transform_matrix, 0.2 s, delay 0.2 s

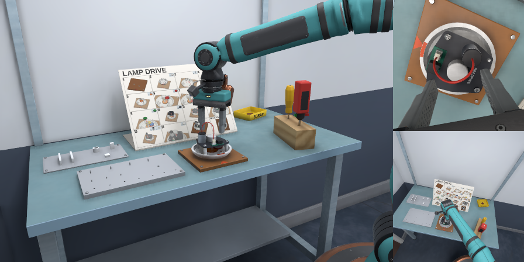R 616 -84 100, 0 0 -100, 98 -20 0, 58. Base. Camera 369 840 410, 29 -90 -32, -95 -30 -3
matrix: 0.197 0.980 -0.001 0.616 0.980 -0.197 0.003 -0.084 0.002 -0.001 -1.000 0.100; gripper: 0.058
base: 0.000 0.000 0.000

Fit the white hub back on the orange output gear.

matrix: 0.197 0.980 0.001 0.615 0.980 -0.197 0.003 -0.084 0.003 0.001 -1.000 0.189; gripper: 0.070
